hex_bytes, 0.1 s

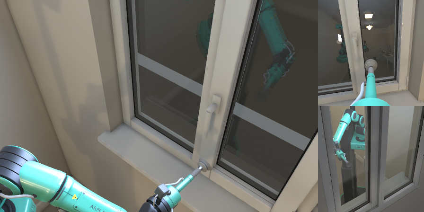R 138 729 487, 71 0 70, 70 -1 -71, 40. Camera 2130, 0 71 71, 100 -1 0

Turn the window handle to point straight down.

done
